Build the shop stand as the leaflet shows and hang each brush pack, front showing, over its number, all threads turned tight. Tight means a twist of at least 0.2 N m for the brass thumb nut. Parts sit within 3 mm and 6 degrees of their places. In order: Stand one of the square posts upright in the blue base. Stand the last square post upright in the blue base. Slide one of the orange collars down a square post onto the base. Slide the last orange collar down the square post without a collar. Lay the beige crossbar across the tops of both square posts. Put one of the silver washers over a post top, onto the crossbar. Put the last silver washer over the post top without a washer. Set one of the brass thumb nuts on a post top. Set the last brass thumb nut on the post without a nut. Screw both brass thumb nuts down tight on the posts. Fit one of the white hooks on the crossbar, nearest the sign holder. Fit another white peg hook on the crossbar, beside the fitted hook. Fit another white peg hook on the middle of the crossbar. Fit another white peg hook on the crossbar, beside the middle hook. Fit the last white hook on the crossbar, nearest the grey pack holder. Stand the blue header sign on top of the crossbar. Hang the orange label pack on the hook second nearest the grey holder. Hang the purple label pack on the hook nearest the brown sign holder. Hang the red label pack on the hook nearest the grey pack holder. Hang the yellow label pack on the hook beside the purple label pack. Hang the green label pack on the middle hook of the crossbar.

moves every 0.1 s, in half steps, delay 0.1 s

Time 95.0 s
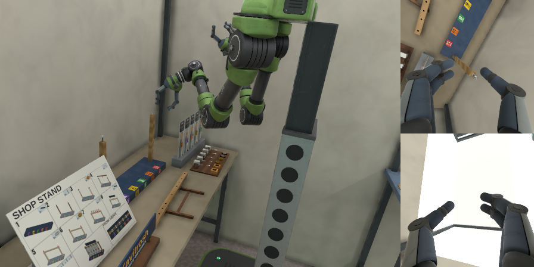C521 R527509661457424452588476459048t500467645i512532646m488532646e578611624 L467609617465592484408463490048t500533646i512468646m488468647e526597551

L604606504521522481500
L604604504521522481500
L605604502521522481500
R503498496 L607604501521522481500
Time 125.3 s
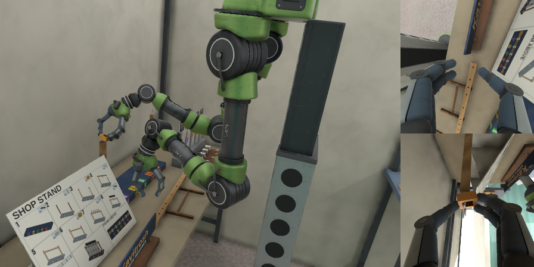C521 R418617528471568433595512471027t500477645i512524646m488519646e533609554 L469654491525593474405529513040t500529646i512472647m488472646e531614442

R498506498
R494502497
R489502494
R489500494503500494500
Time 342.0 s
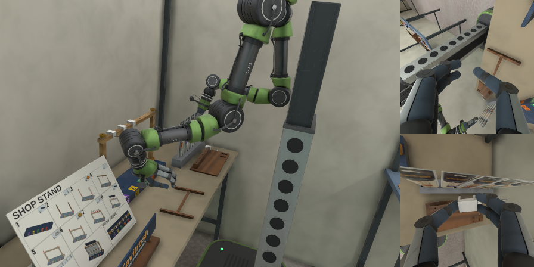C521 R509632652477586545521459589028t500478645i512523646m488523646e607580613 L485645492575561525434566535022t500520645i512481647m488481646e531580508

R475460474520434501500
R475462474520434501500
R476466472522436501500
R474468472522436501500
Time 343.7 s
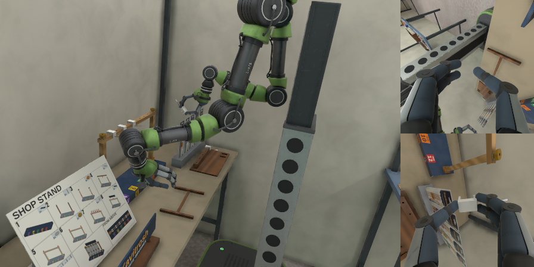C521 R491615634430570516436429528028t500478645i512523646m488523646e603580617 L485645492575561525434566535022t500520645i512481647m488481646e531580508

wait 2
R491494491506478501500
R479488479512456500500
R466484471518440500500
R462484468520436501500
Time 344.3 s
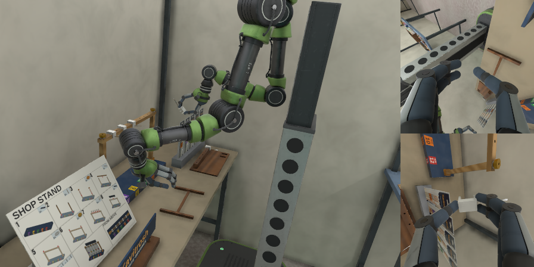C521 R489614632428569508432428516028t500478645i512523646m488523646e601581618 L485645492575561525434566535022t500520645i512481647m488481646e531580508

R460484468520434501500
R460484468520434501500
R460484468520434501500
R460486468520434499500
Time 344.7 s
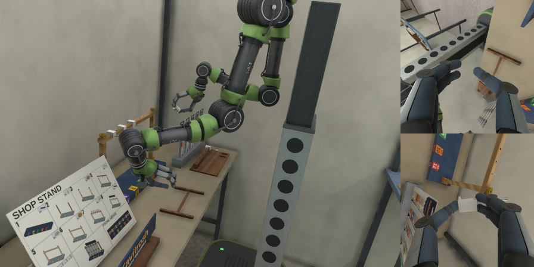C521 R481611626429569488433428480028t500478645i512523646m488523646e594581619 L485645492575561525434566535022t500520645i512481647m488481646e531580508

R460486470520434499500
R457488472520434499500
R457486472520434499500
R457488474520434499500
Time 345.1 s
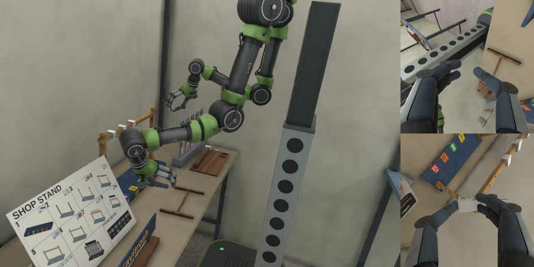C521 R474610620438572470447433448028t500478645i512523646m488523646e584582620 L485645492575561525434566535022t500520645i512481647m488481646e531580508

R459488474520436499500
R459488474521436497500
R459488474521436497500
R457488474521434497500
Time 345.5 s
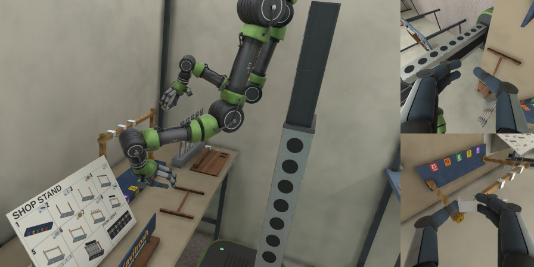C521 R467608615453578458471441424028t500478645i512523646m488523646e572580621 L485645492575561525434566535022t500520645i512481647m488481646e531580509

R459490476521434497500
R459492476521434497500
R459494474519434497500
R459494472519436497500
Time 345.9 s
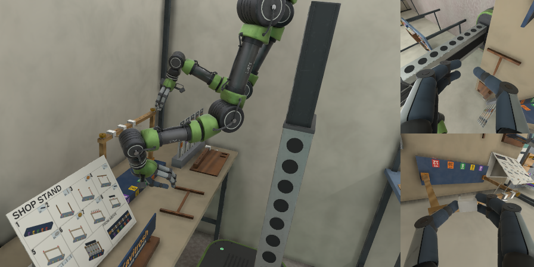C521 R460607611473584453503452412028t500478645i512523646m488523646e560577620 L485645492575561525434566535022t500520645i512481647m488481646e531580509

R461494474521436497500
R461494472521436497500
R461496474521434497500
R461498472519434497500
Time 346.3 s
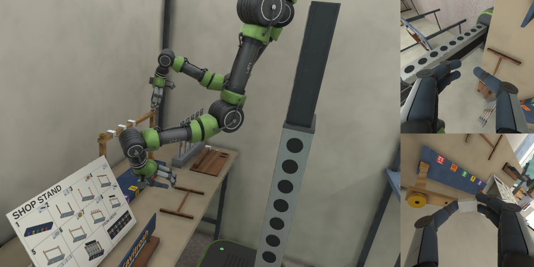C521 R453606606493590456536462415028t500478645i512523646m488523646e548573618 L485645492575561525434566535022t500520645i512481647m488481646e531580509

R461498472519434497500
R463500473521436497500
R463500473521436497500
R463502475521436497500
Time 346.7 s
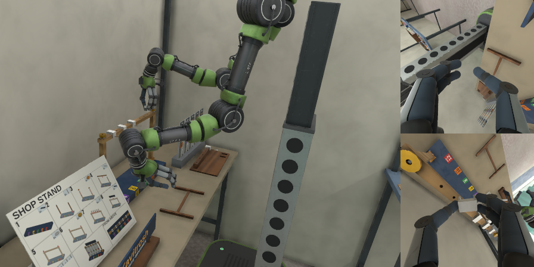C521 R446606601510594468565469431028t500478645i512523646m488523646e538567615 L485645492575561525434566535022t500520645i512481647m488481646e531580509

R465502475519438497500
R469502478519442497500
R474506480516452498500
R482510485512462498500
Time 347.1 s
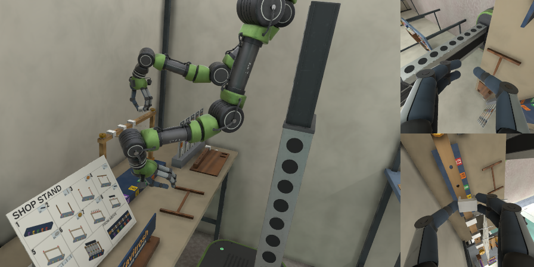C521 R440607597522596485586474456028t500478645i512523646m488523646e529560611 L485645492575561525434566535022t500520645i512481647m488481646e531580509

R489524490508474499500
R495530493504484501500
R500528498
hold
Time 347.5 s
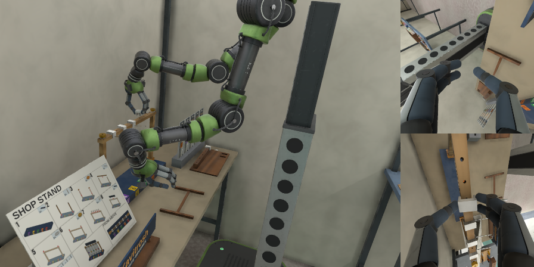C521 R438612596525597494591475468028t500478645i512523646m488523646e526557609 L485645492575561525434566535022t500520645i512481647m488481646e531580509

hold
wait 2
R502500498
R505502497
R503504496
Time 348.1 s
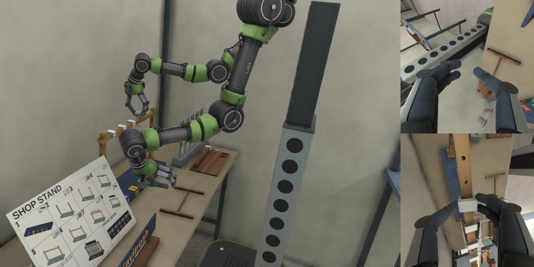C521 R438613595524597494591475468028t500478645i512523646m488523646e526557609 L485645492575561525434566535022t500520645i512481647m488481646e531580509

R503504496
R502504498
R504504499502500502500
R508504499503500508500
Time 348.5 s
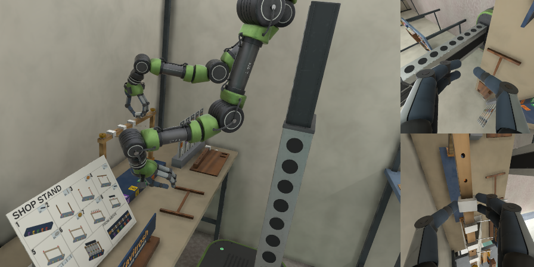C521 R438614595524597494591475468028t500478645i512523646m488523646e526557608 L485645492575561525434566535022t500520645i512481647m488481646e531580509

R512504500506500515500
R514504498509500525500
R514504498510500532500
R512508498509500525500
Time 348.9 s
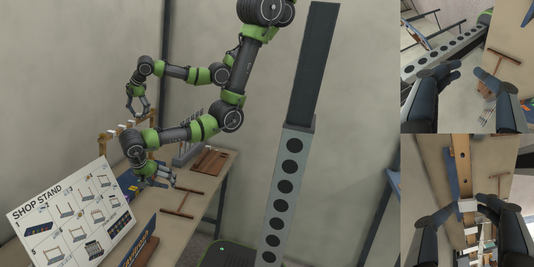C521 R438615594517599497593483468028t500478645i512523646m488523646e531561608 L485645492575561525434566535022t500520645i512481647m488481646e531580509

R508510499506500517500
R502514500
R500514502
R500510502
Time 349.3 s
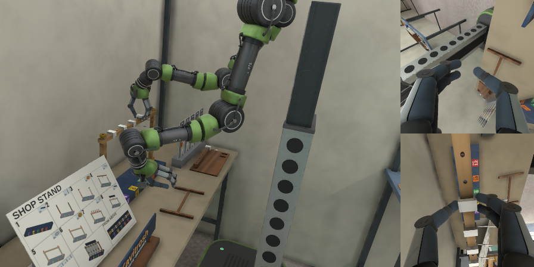C521 R439617594505600501594496467028t500478645i512523646m488523646e538566608 L485645492575561525434566535022t500520645i512481647m488481646e531580509

hold
hold
hold
hold
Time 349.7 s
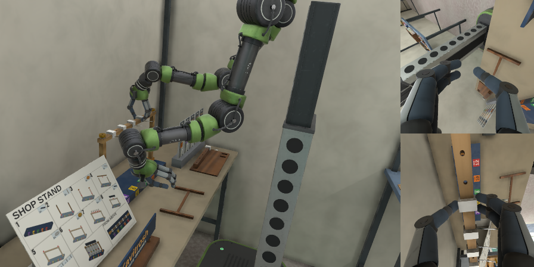C521 R439618594505600501594496467028t500478645i512523646m488523646e538566608 L485645492575561525434566535022t500520645i512481647m488481646e531580509

Rt500507498
Rt500503499i500497499m500497499
Rt500499500i500501500m500501500
Rt500498500i500502500m500502500
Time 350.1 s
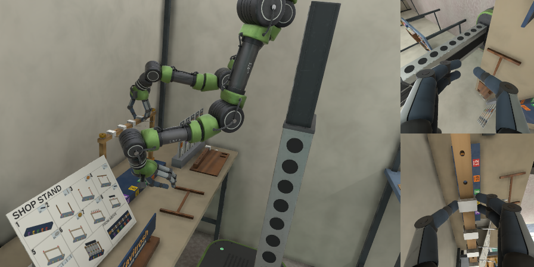C521 R439618594505600501594496467028t500478645i512523646m488523646e538566608 L485645492575561525434566535022t500520645i512481647m488481646e531580509

R504496503t500497500i500503500m500503500
R504478503t500496500i500504500m500504500
R504460503500502502500t500495500i500504500m500504500
R507450505495508503500t500495500
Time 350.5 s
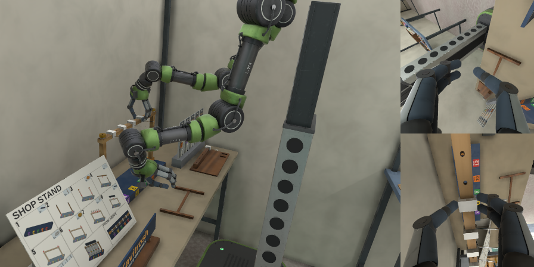C521 R439617594505600501594496467035t500474645i512526646m488526646e538566608 L485645492575561525434566535022t500520645i512481647m488481646e531580509

R515456510493516505500m500502500
R524468517486528510500i500501500
R533482525484540514500
R540490530479550517500
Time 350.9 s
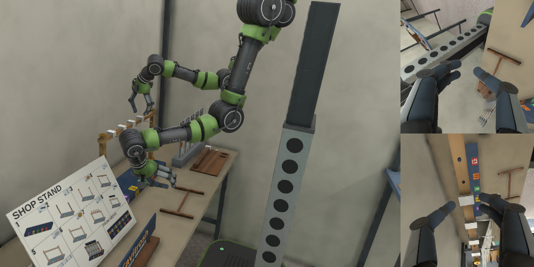C521 R440610595501600497592498460042t500470645i512529646m488529646e540567609 L485645492575561525434566535022t500520645i512481647m488481646e531580509

R546494535477556519500
R549496537475560519500
R551498539475562519500
R553500538473562519500
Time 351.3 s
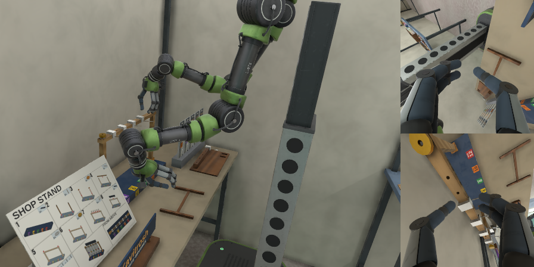C521 R447609601488598485575500433043t500470645i512529647m488529646e550573612 L485645492575561525434566535022t500520645i512481647m488481646e531580509

R553502540473562520500
R551504539473562520500
R551504539475562519500
R551506539475562519500
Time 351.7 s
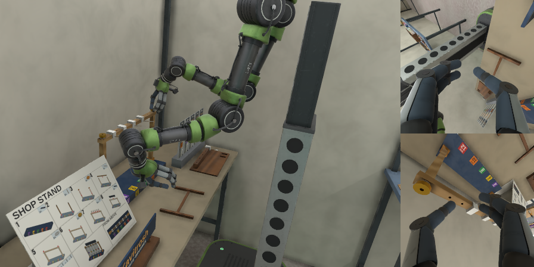C521 R455609607469593478546494411043t500470645i512529647m488529646e563578616 L485645492575561525434566535022t500520645i512481647m488481646e531580509

R549506539475564519500
R549508539475564519500
R547508539475562519500
R547508539473562519500
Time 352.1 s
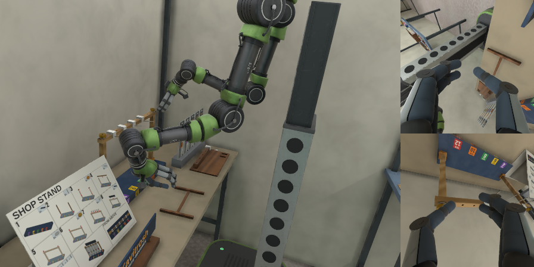C521 R463610613451585480511483402043t500470645i512529647m488529646e576581618 L485645492575561525434566535022t500520645i512481647m488481646e531580508

R545508537473562519500
R545508537473564519500
R545510537475564519500
R545510537475564519500
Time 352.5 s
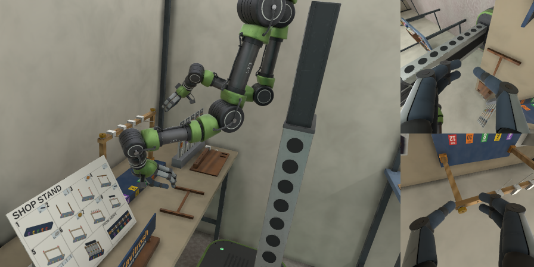C521 R470611620436576488478467408043t500470645i512529647m488529646e586582619 L485645492575561525434566535022t500520645i512481647m488481646e531580508

R545512539475564517500
R545512539475564517500
R545514539475564517500
R547516539475564517500
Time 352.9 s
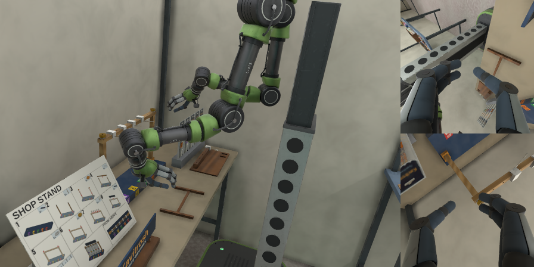C521 R477613627427568504451451428043t500470645i512529647m488529646e594581620 L485645492575561525434566535022t500520645i512481647m488481646e531580508

R547516541475564517500
R549518541476564515500
R545516539478562515500
R532512529484544510500
